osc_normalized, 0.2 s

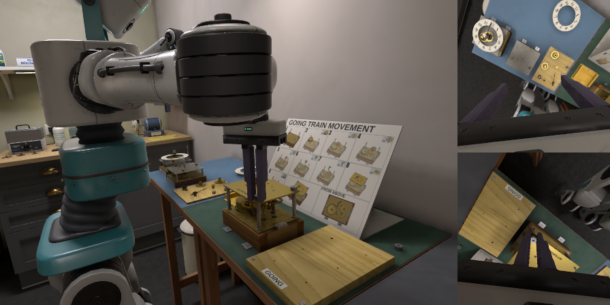R 315 -307 135, 0 0 -100, -49 87 0, 13. L 353 240 317, 0 0 -100, 61 -79 0, 128. Base. Camera 1 -772 357, 46 86 -21, 87 -49 -7

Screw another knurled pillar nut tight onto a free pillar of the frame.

[-0.004, 0.005, 0.000, 0.001, 0.000, -0.178, 1.00, 0.000, 0.000, 0.000, 0.000, 0.000, 0.000, -1.00, 0.000, 0.000, 0.000]
